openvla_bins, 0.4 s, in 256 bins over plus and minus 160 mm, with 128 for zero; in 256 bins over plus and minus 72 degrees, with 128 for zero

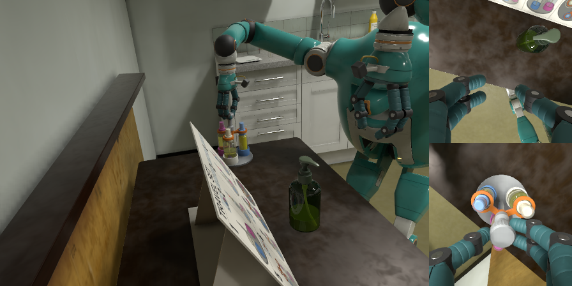R 55 -104 1118, 9 91 40, -55 38 -74, 22, tips 0 -19 145, 12 19 146, -12 21 146. L 316 -33 621, -1 92 40, -38 -37 85, 35, tips 0 27 145, 12 -26 146, -12 -25 146. Base. Camera 527, -11 -91 -39

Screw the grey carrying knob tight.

128 132 129 133 188 154 14 128 128 128 128 128 128 128 128 128 128 128 128 128 128 128 72 128 128 128 128 128 128 128 128 128 128 128 128
